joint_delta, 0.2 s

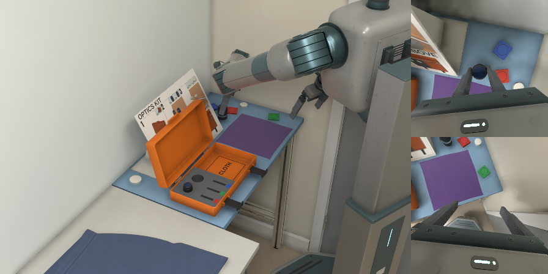R joints -12 -2 -24 135 -15 -101 15, 402 -116 143, 42 0 -91, 0 -100 0, 128. L joints 55 6 -77 55 41 -79 99, 712 78 55, 18 19 -97, 73 -68 0, 43. Torso joints 942. Base. Camera -927 1266 1337, 68 -45 -58, -56 -83 0

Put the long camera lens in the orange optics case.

R499500500501500500500500 L505530489635506424564490 B500500500
